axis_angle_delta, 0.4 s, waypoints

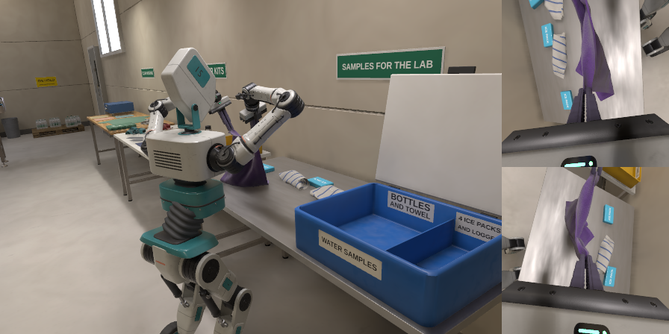R 438 -71 338, 44 28 -86, 88 -33 34, 5. L 527 177 337, 26 -25 -93, -88 32 -34, 5. Base. Camera -962 -1156 687, 75 60 -28, 61 -79 -7

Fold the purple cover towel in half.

right position: -1.3 -6.2 1.8; rotation: -0.90 -0.33 -0.28 2.3; gripper: 0.2
left position: -1.2 -6.1 2.0; rotation: -0.69 -0.63 -0.35 2.3; gripper: 0.3
base: 0.0 0.0 0.0
